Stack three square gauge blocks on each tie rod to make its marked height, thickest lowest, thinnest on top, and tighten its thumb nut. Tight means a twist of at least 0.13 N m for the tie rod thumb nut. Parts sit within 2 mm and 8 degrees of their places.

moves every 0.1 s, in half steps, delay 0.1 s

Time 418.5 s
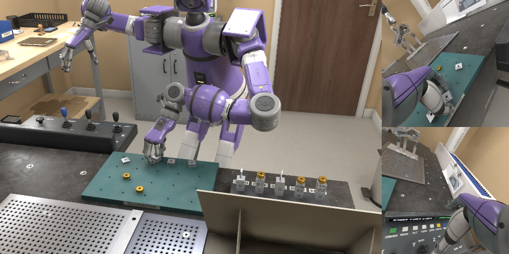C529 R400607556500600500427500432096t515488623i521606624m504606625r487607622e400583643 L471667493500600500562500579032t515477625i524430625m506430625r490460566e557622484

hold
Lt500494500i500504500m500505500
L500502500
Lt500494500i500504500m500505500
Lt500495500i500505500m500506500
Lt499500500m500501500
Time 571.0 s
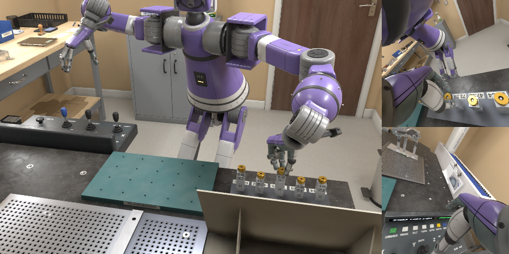C529 R400607556500600500427500432096t515488623i521606624m504606625r487607622e400584643 L564646446500600500528499404022t520472624i526434626m505437625r490457556e592588488

Lt496502500m501496500r500501505
Lr500501505
Lr500501505
L500498500t500503500i500497500m500497500r500501504
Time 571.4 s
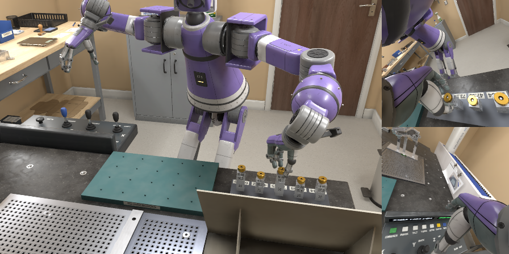C529 R400607556500600500427500432096t515488623i521606624m504606625r487607622e400584643 L564646446500600499528499404030t515476624i524431625m506431625r490459563e592588488

L502490502
L507478505
L512460508t500501500
L514444509
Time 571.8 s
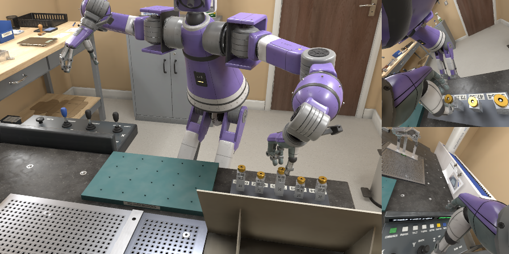C529 R400607556500600500427500432096t515488623i521606624m504606625r487607622e400584643 L565643447500600499528499404036t515479624i524428625m506428625r490460566e594587489

L517436511e514466507
L517434511502500500500e510448510
Re500502498 L514446509e506452511
Re500506498 L512466508e504466507
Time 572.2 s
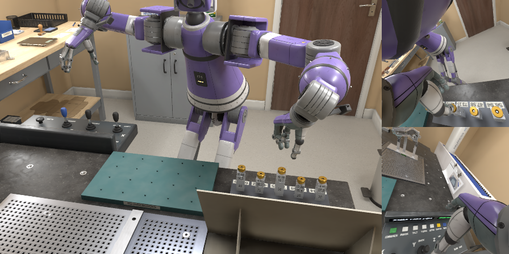C529 R400607556500600500427500432096t515488623i521606624m504606625r487607622e400583643 L568629449500600500528500404036t515479624i524428625m506428625r490460566e596578492

L507486505e503486505
L502496502e500494500
L502504502
L500502500
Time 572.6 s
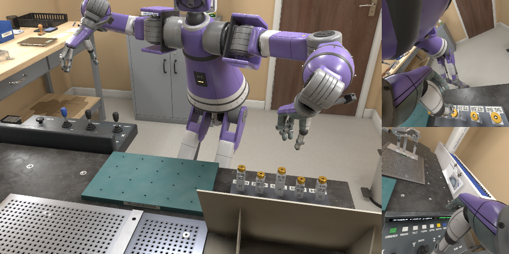C529 R400607556500600500427500432096t515488623i521606624m504606625r487607622e399584643 L570626450500600500528500404036t515479624i524428625m506428625r490460566e597576492

hold
hold
hold
L498502500500494500500t500499500
L496506499500486500500t500491498i499504499m500503499r500500499
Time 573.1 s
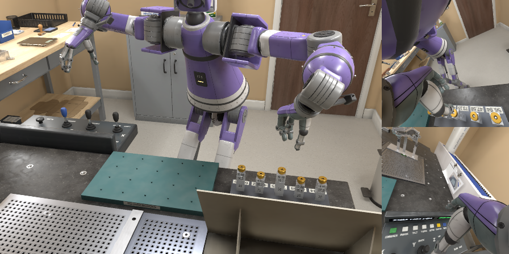C529 R400607556500600500427500432096t515488623i521606624m504606625r487607622e399584643 L570626450500600500528500404036t515479624i524428625m506428625r490460566e597576492

L490510500500474500500t500498500i499502500m500501500r499500500
L485514499500462500500t500494499i499503500m500502500r500500499
L482518500500450500500t501486497i499507499m500507499r500500498
L477520499500442500500t500499500i500501500m500501500r500500501
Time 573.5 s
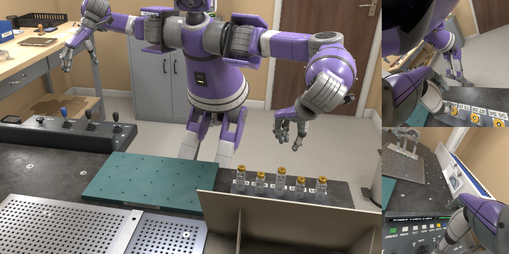C529 R400607556500600500427500432096t515488623i521606624m504606625r487607622e399584643 L567629450501600500550500414028t515473624i523431625m506430625r490460565e600578494

L475522499498438502500t501491498i500505499m500505499r500500499
L475522499498434502500t499510502i501496501m500497501r500500502
L475522499500434500500r500500501
L475524499500434500500
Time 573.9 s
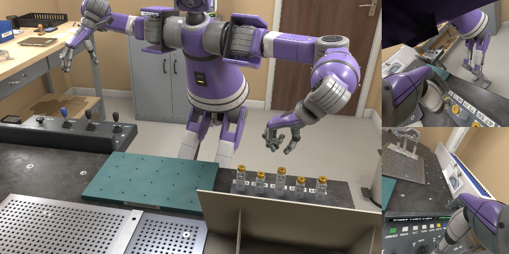C529 R400607556500600500427500432096t515488623i521606624m504606625r487607622e399584643 L562634450501600500585500447021t516469623i523433625m506433624r490460565e607583501

L475524497498434502500
L473522500498434502500
L475522499498434500500
L475524499498436500500
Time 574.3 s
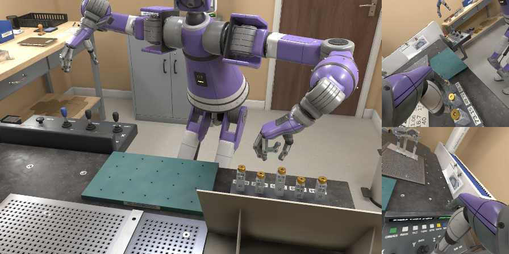C529 R400607556500600500427500432096t515488623i521606624m504606625r487607622e399584643 L556639449501600501600499494030t515476624i524431625m506431625r490460566e614587510

L477522499498444502500e517520533
L480520500498452502500e512520526
L485520499498464500500
L490518500498476500500
